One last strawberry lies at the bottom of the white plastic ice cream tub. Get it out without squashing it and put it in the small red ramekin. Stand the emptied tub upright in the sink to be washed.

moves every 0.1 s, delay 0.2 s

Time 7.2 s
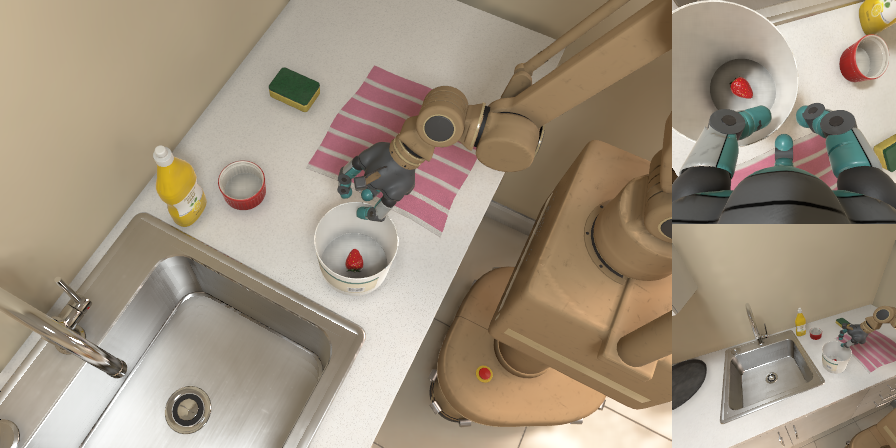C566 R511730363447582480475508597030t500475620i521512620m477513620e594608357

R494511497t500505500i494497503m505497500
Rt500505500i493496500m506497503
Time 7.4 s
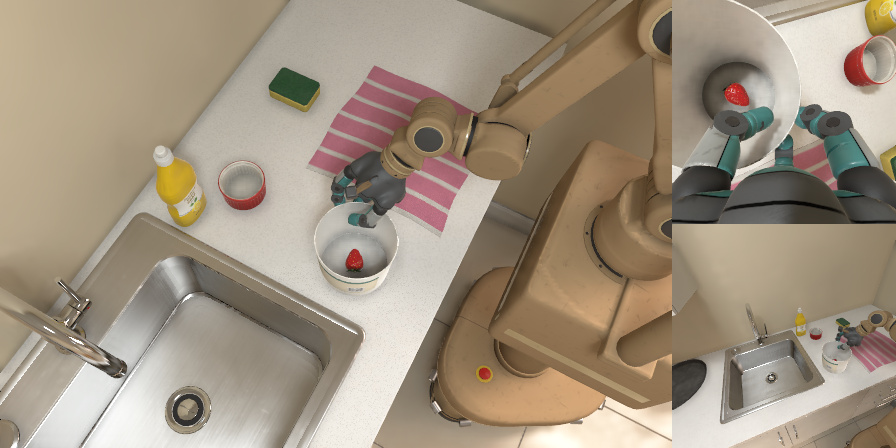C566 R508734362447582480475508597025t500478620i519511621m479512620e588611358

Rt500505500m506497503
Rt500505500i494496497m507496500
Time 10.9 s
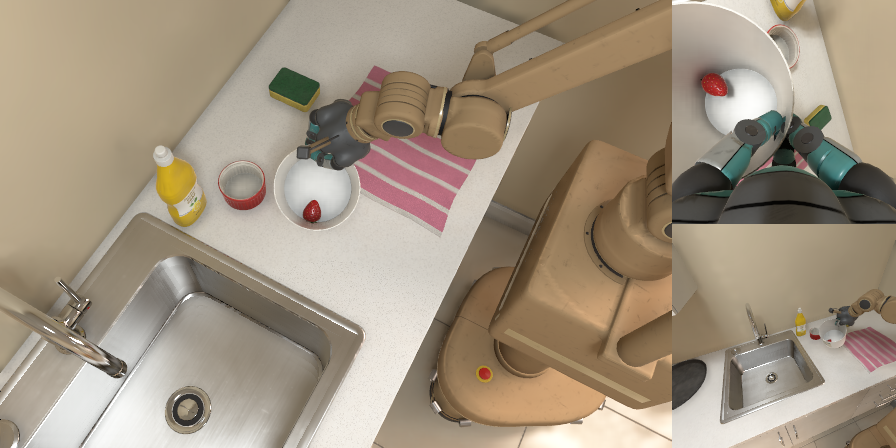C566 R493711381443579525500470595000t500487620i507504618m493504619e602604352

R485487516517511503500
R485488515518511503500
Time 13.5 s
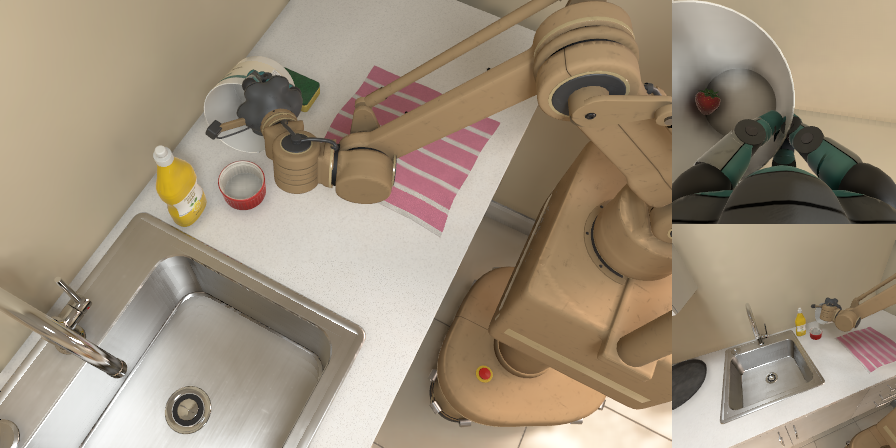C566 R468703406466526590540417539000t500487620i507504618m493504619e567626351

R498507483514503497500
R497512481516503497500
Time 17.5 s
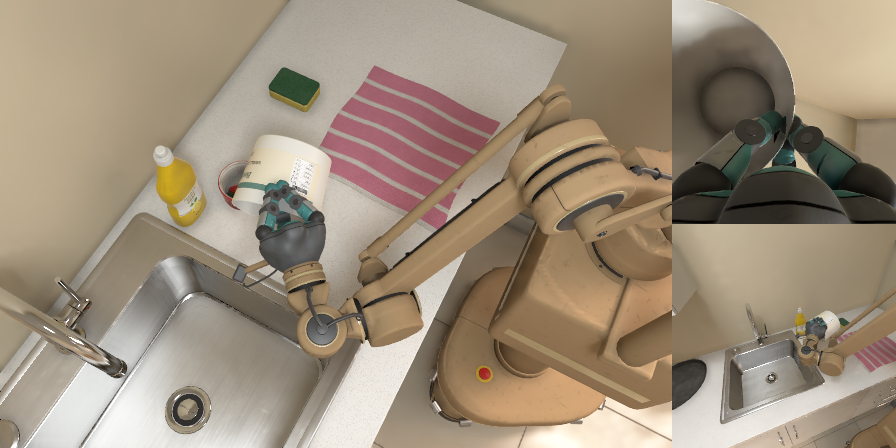C566 R481697347467491594512401495000t500487620i507504618m493504619e566632321

R511498476481495499500
R508500478481495499500
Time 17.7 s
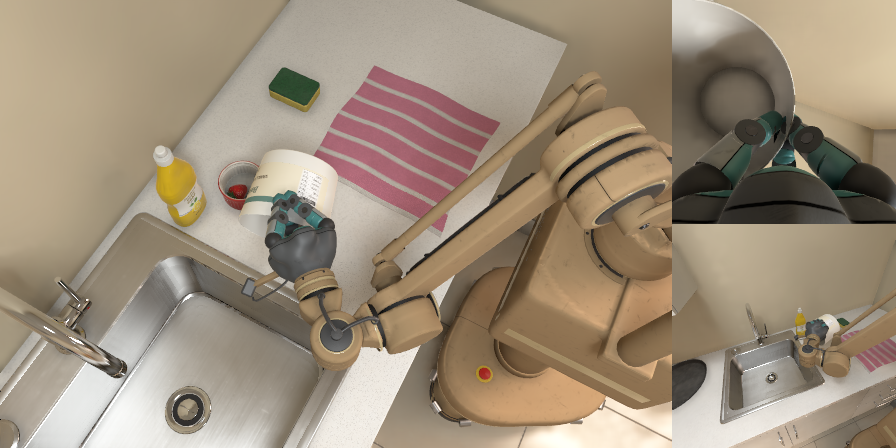C566 R484696343465500594512401505000t500487620i507504618m493504619e569629321

R506501479481495499500
R504502480481495498500
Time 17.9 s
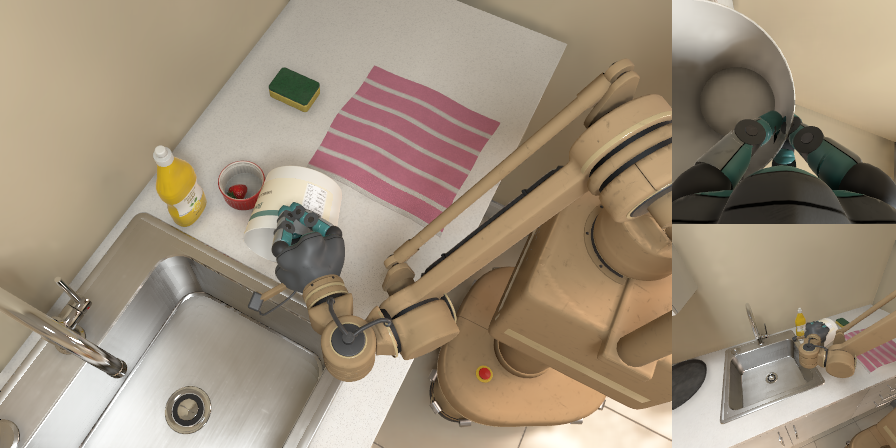C566 R486696337461516590510403522000t500487620i507504618m493504619e577621320

R501504480481494498500i475485468
R499506481481494499500
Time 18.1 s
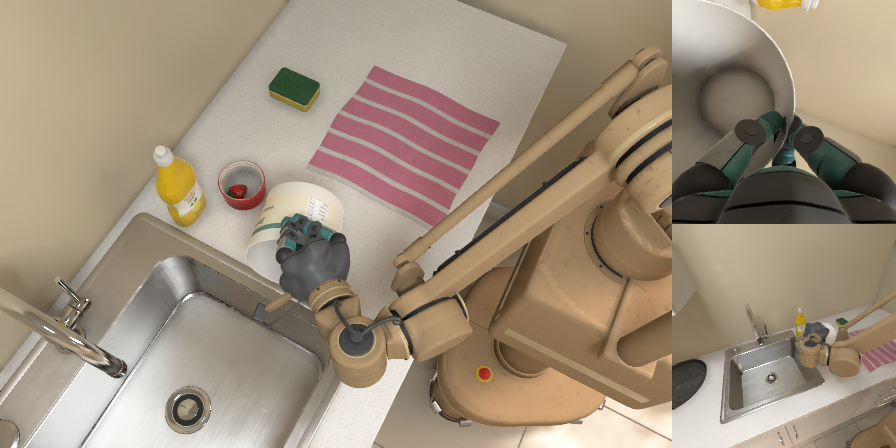C566 R487697333458529586508407535000t500487620i507504618m493504619e582618321

R497508482481495499500
R495509482480495499500
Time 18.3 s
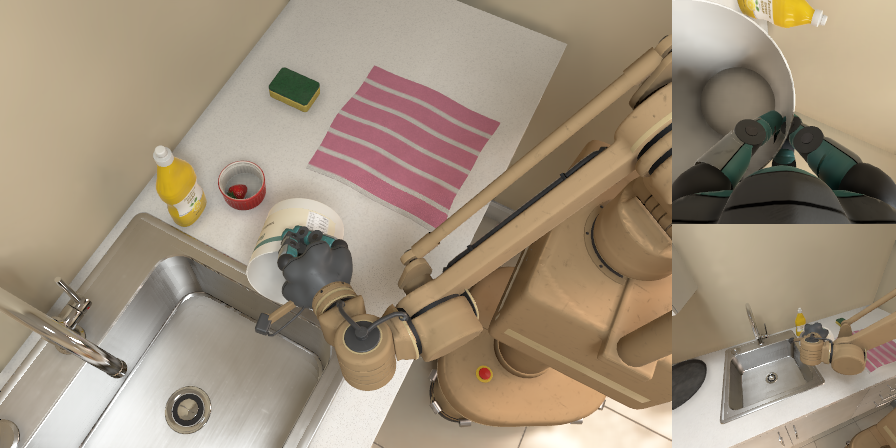C566 R487698328455540580506412548000t500487620i507504618m493504619e585615322

R493511483480494499500
R491513484481494499500
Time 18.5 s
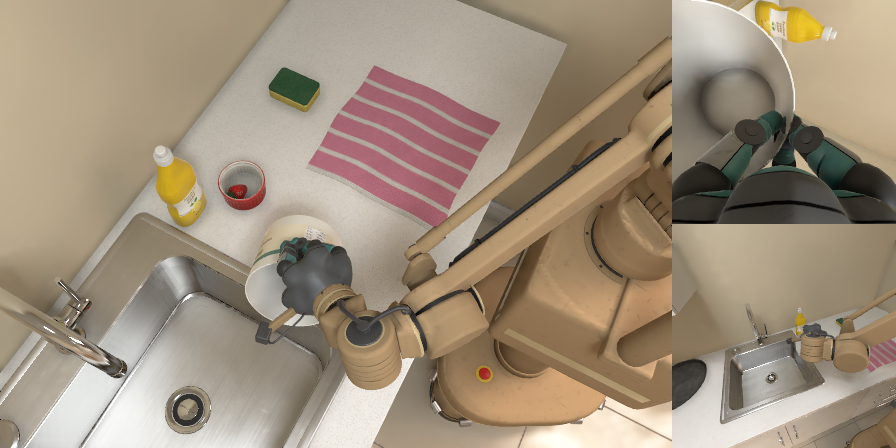C566 R486700325453551572503420559000t500487620i507504618m493504619e587613324

R490515484481494498500
R488516484481495498500
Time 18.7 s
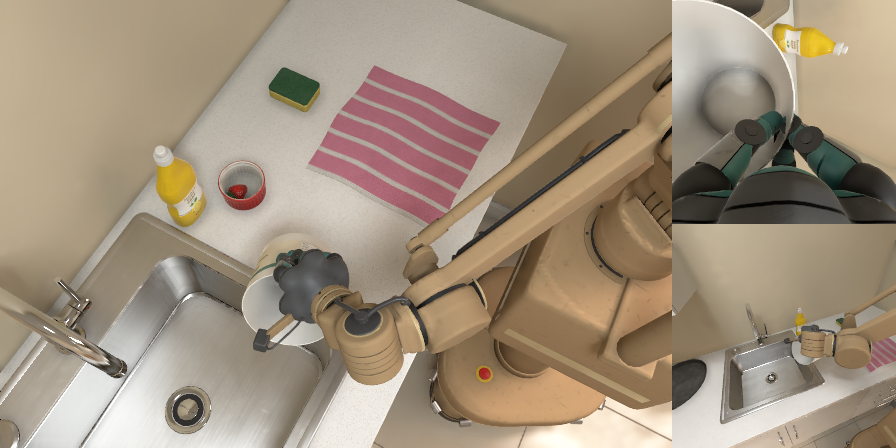C566 R484703321450560562500428570000t500487620i507504618m493504619e588612325

R486518485480495499500
R484520485480494499500
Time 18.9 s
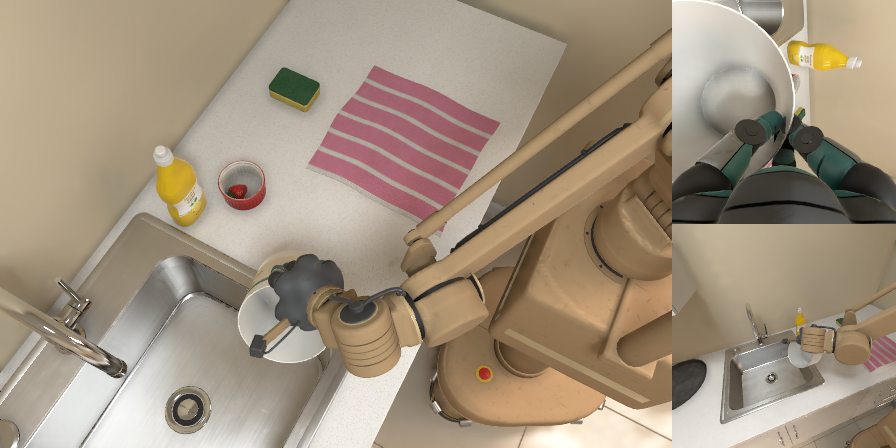C566 R482705318449567555498436576000t500487620i507504618m493504619e588612325

R482523485480494499500
R481524484481494499500
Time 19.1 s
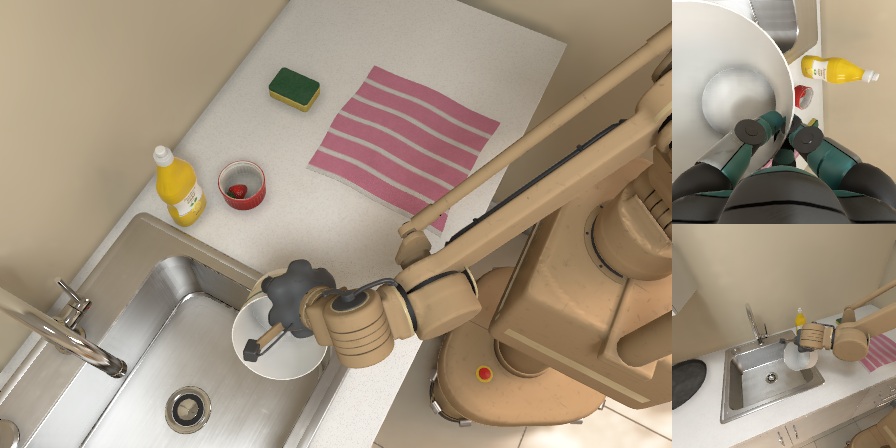C566 R478710314448575540494450586000t500487620i507504618m493504619e587613327

R480526484481494499500
R478529484480494499500
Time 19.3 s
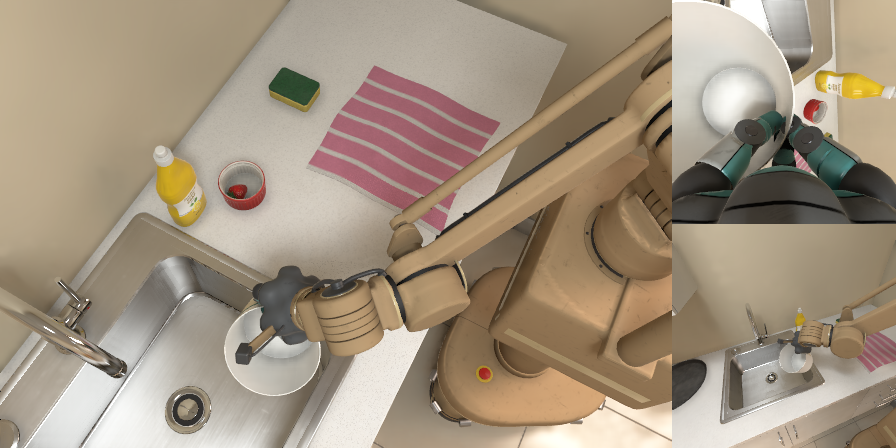C566 R475715311447580528490462592000t500487620i507504618m493504619e584615327

R476532485480494499500
R475536484480494499500
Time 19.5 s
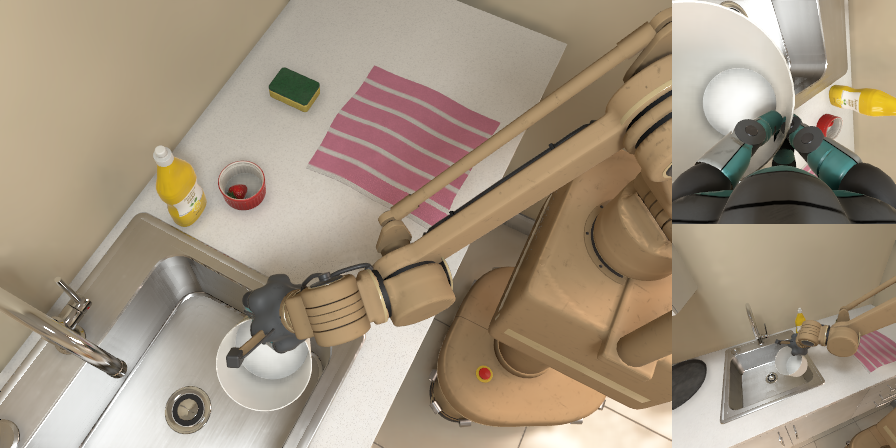C566 R472720308447583518487471595000t500487620i507504618m493504619e582616327

R474539483481495499500
R473543482481495499500i475485468
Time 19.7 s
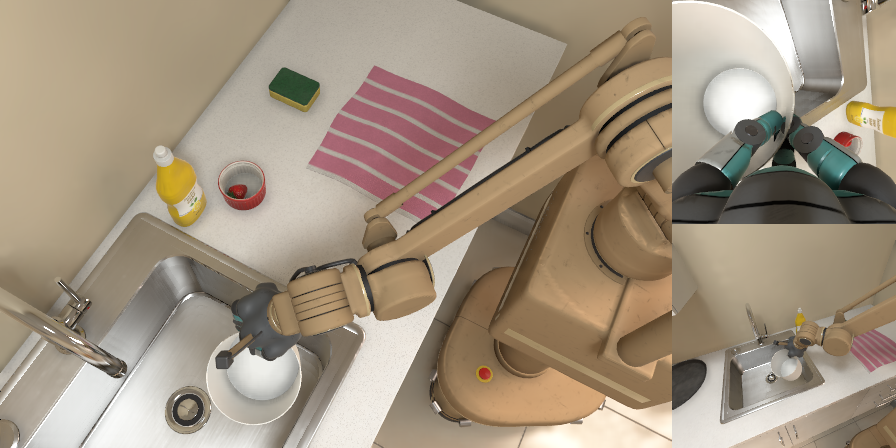C566 R465728303448585501482488598000t500487620i507504618m493504619e574622328

R473547482484495499500
R474550482487496499500
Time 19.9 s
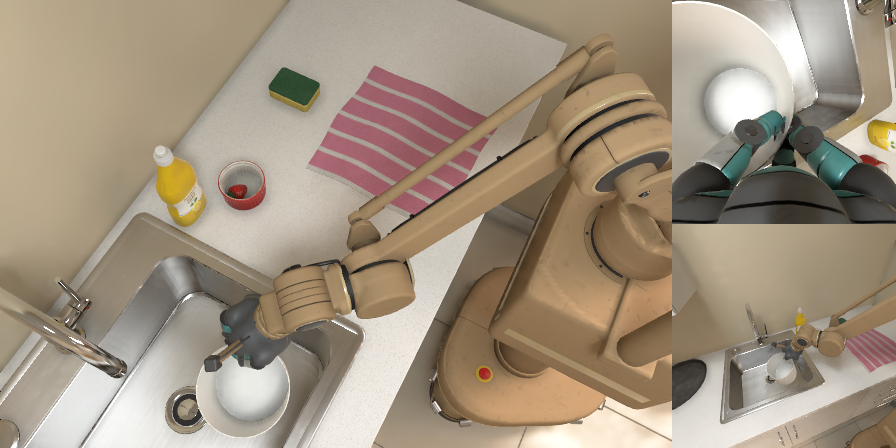C566 R460737299448585488479501598000t500487620i507504618m493504619e567629328

R478551483i475485468
R482553485497499500500i475485468
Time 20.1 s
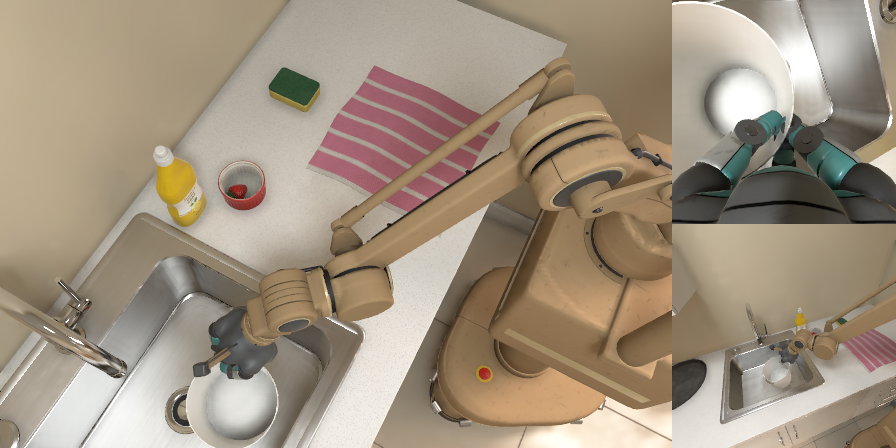C566 R456744296449584481477508597000t500487620i507504618m493504619e563633327

R488553489i475485468
R493550494i475485468
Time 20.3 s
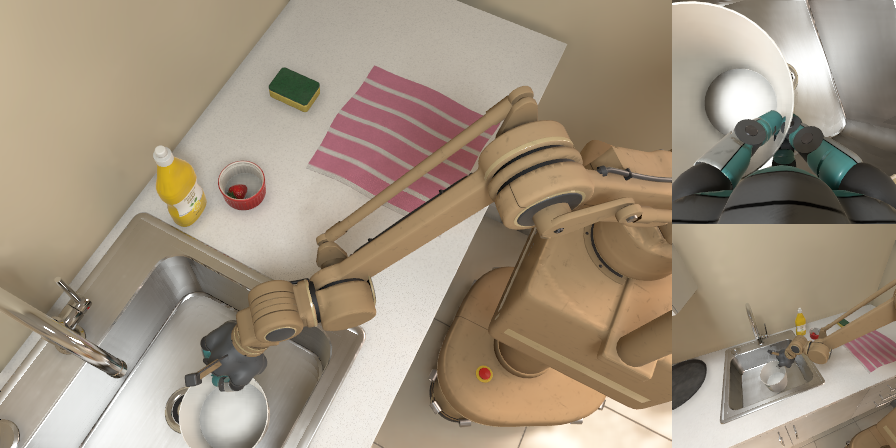C566 R451755293450583477476512596000t500487620i507504618m493504619e556642326

R497540498i475485468
R499530500i475485468
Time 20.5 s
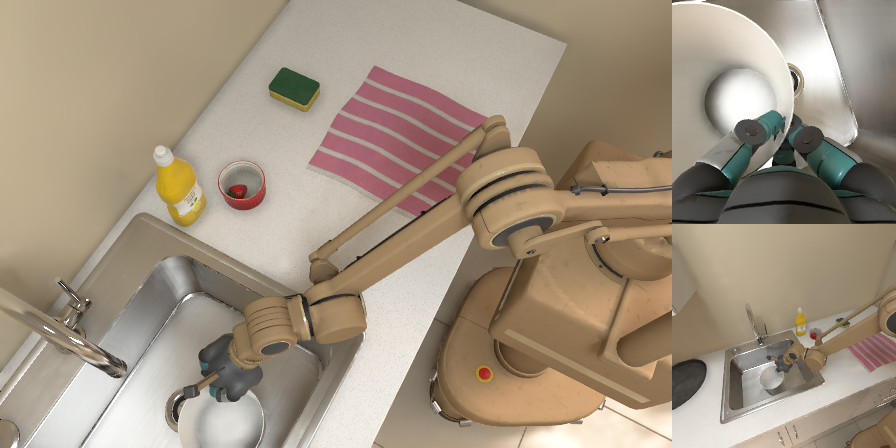C566 R449766291450583476475513596000t500487620i507504618m493504619e551652324

R501521501i475485468
R501515501i475485468
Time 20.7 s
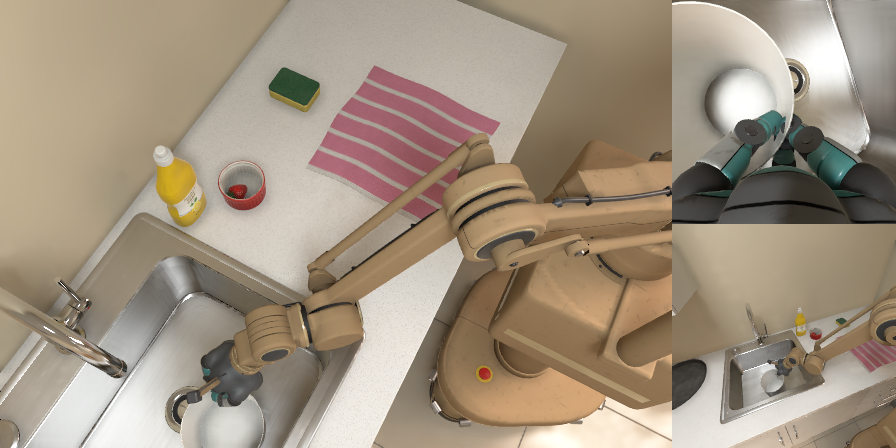C566 R448774290450583476475513596000t500487620i507504618m493504619e549660323

R501508500i475485468
hold
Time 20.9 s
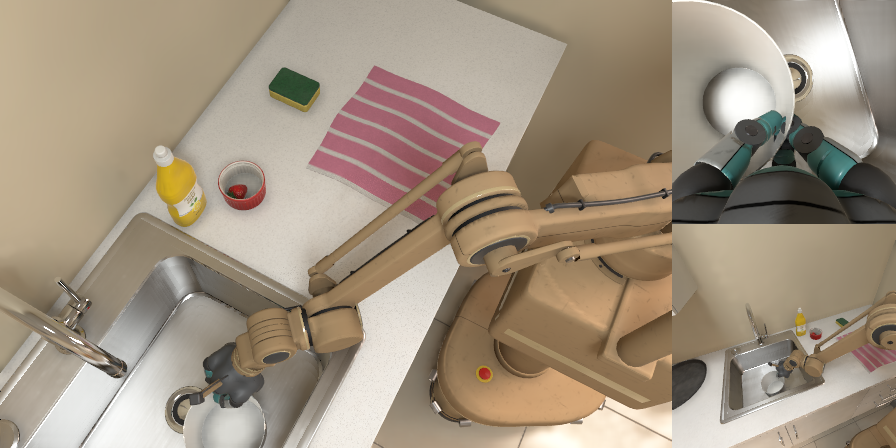C566 R449778290450583476475513596000t500487620i507504618m493504619e547665323

hold
Rt500520484i479488478m521488477
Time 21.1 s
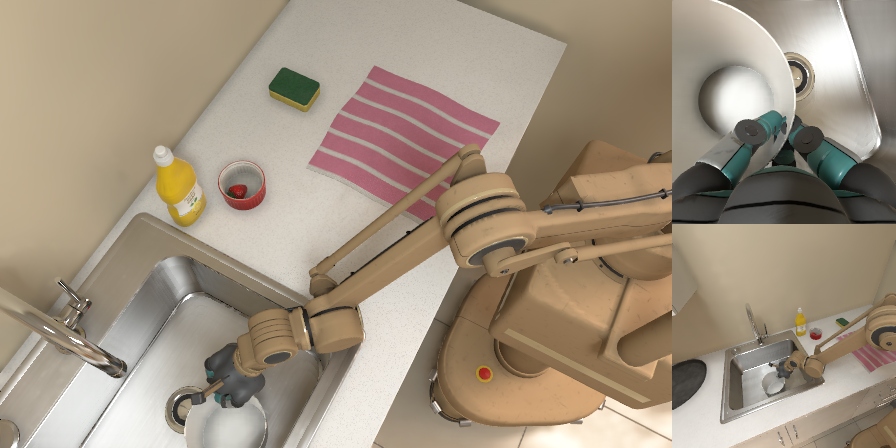C566 R449778290449583476476513596000t500487620i507504618m492504619e547665323

R500502500t500507495i492496494m508495493
Rt500499500i501500500m499500500
hold
Rt500500499i501500500
Rt500500499i501501501m501500500
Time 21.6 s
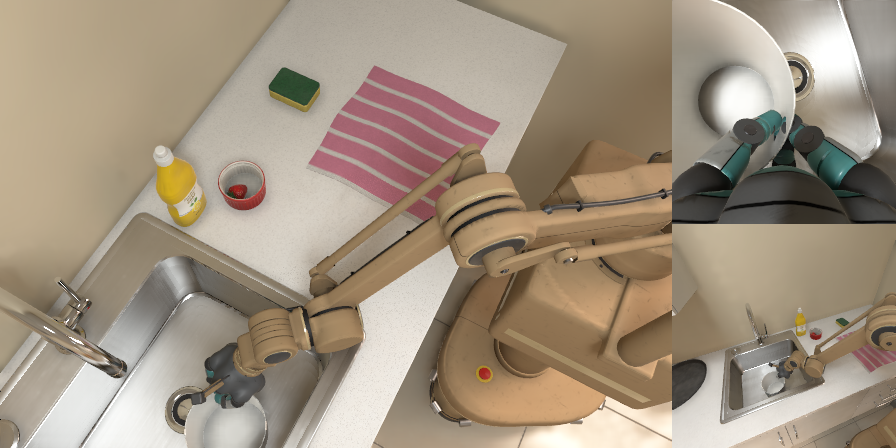C566 R449778291449583476476513596001t500486621i508504619m492505619e547665323

Rt500498499i503502502m499500501
Rt500494499i507504504m495503503
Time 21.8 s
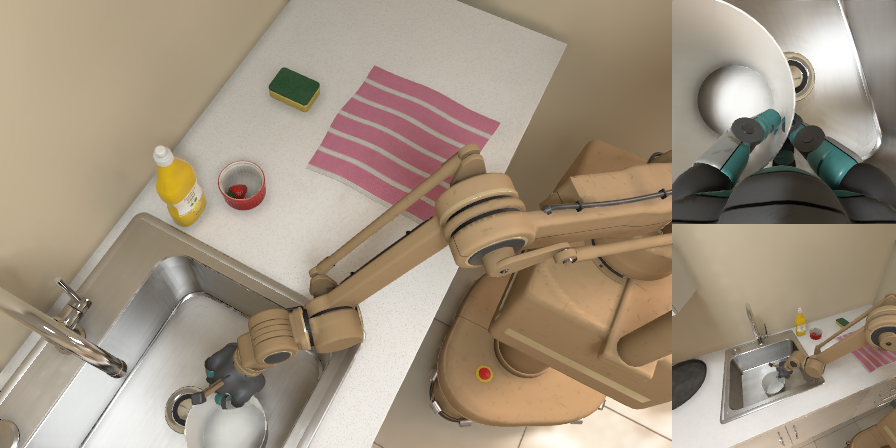C566 R449779291450583476476513596003t500484621i508505619m490506620e547665323

Rt500489499i512507500m493504500
Rt500488499i517510500m489506499
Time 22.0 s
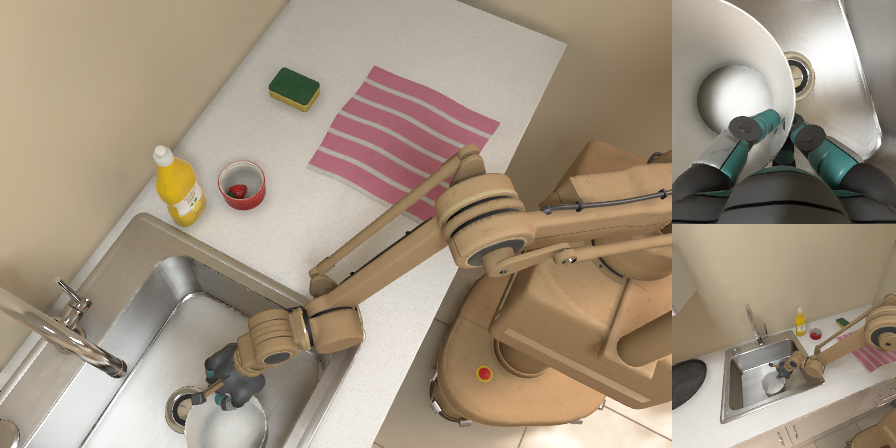C566 R449779290450583476475513596006t500483620i509505620m489506621e547665323

Rt500489500i515509500m487507498
Rt500490500i513508499m485509500
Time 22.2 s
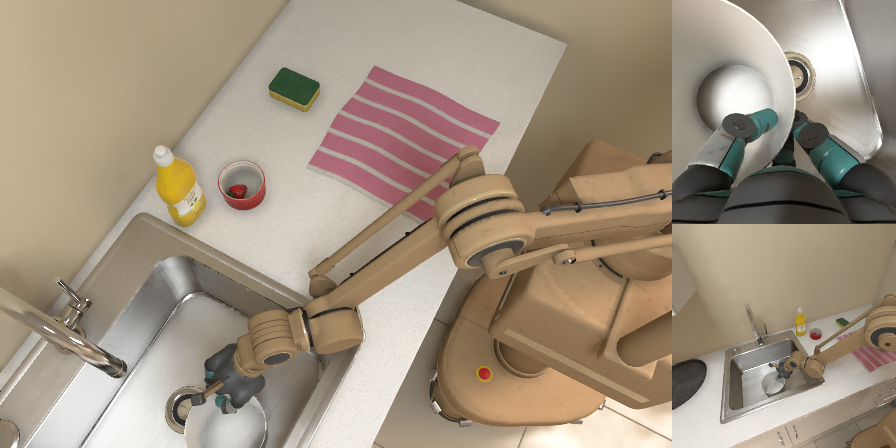C566 R449779290450583476475513596014t500477620i513508621m487507621e547665323

Rt500494500m489506500
Rt500498500m493504500
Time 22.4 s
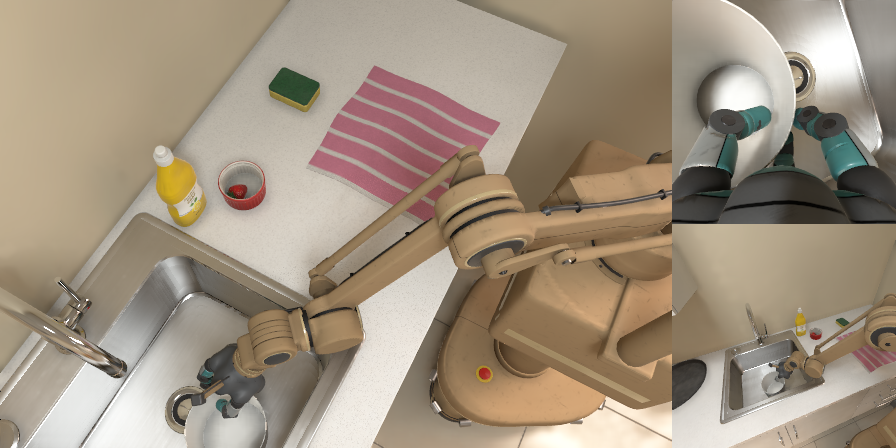C566 R449779290450583476475513596031t500471619i522513620m481511619e547665323

hold
hold
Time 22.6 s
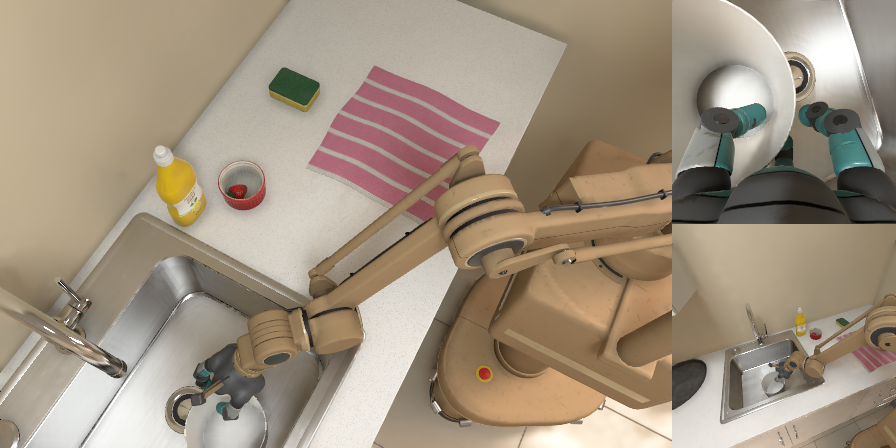C566 R449779290450583476475513596042t500467619i526515619m474515620e547665323

R501498501
R505491503
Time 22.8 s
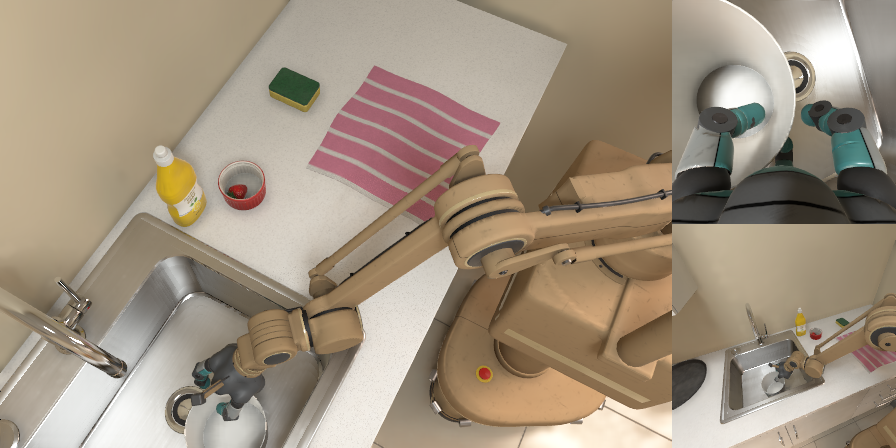C566 R449779290450583476475513596044t500467619i527516619m473516619e547665323

R510482505
R516473507
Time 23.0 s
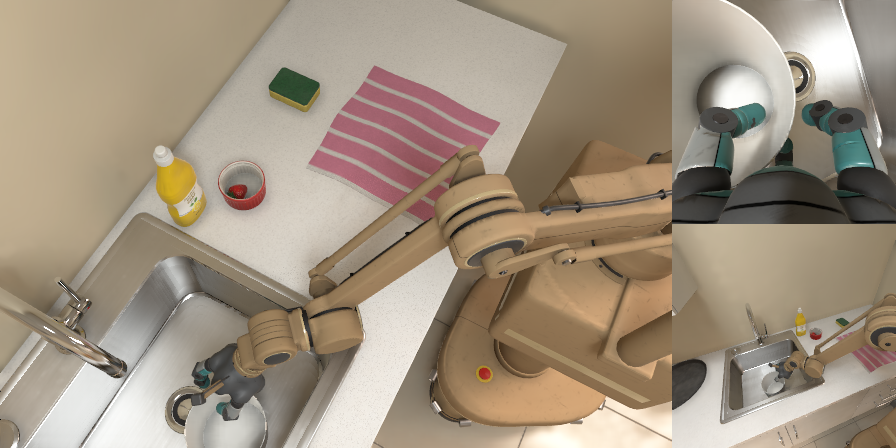C566 R449779291450583476475513596044t500467620i528516619m472516619e547664323

R518466509
R518457509
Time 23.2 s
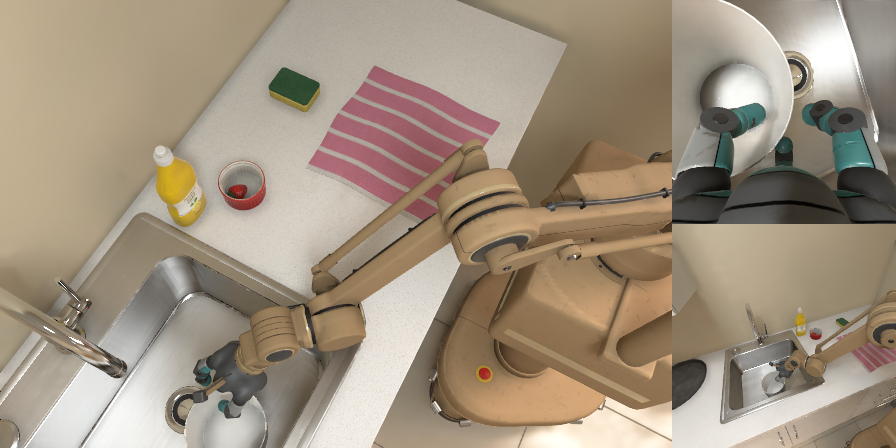C566 R451774292450583476475513596044t500467620i528516619m472516619e549658324

R518450508
R518445508
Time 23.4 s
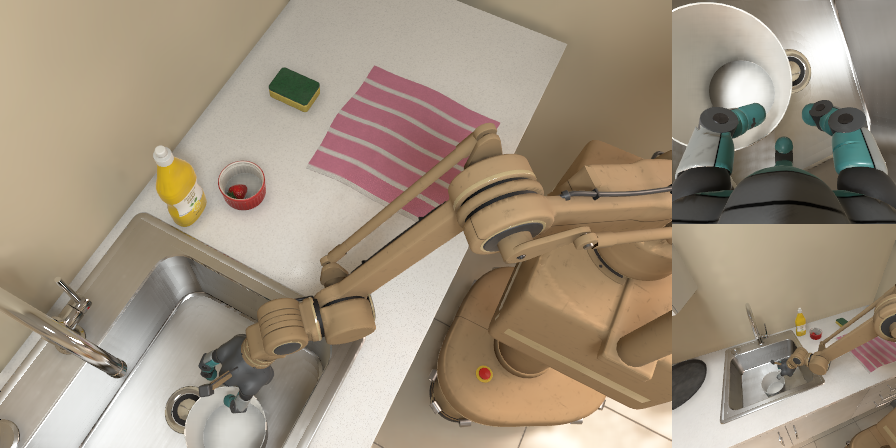C566 R454769293450583476475513596044t500467620i528516619m472516619e551654324

R518444508
R517445508
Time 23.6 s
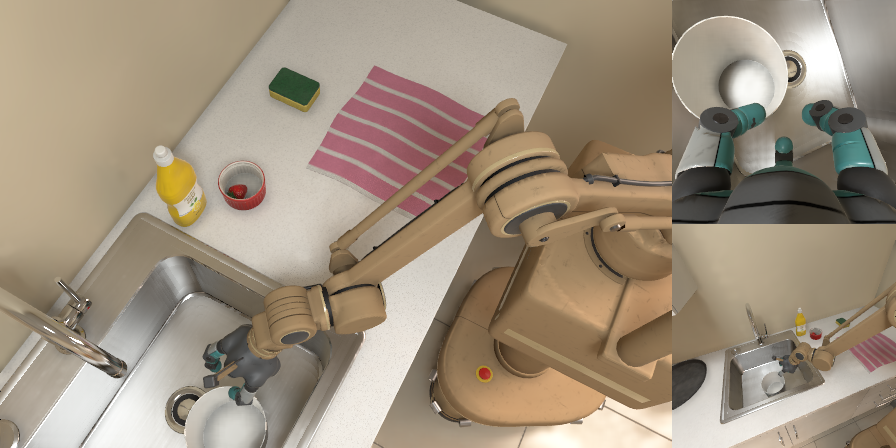C566 R459756295450583476475513596044t500467620i528516619m472516619e558639327

R516449508
R513460506
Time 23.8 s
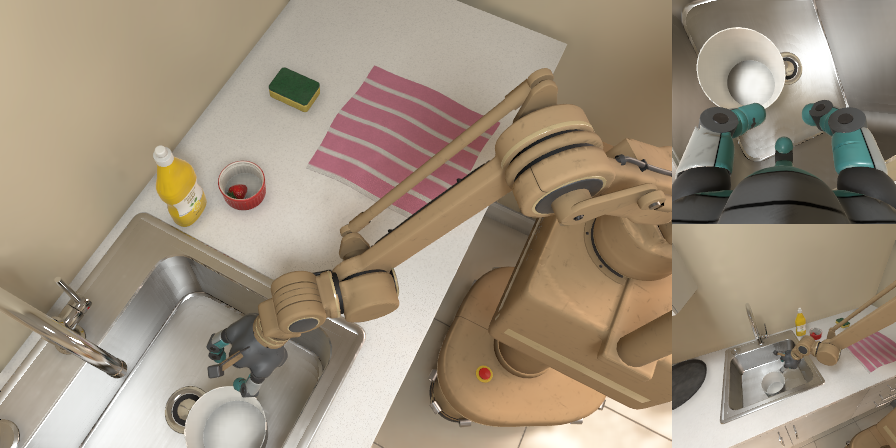C566 R461747297450583476475513596044t500467620i528516619m472516619e561635328

R509472504
R504485502
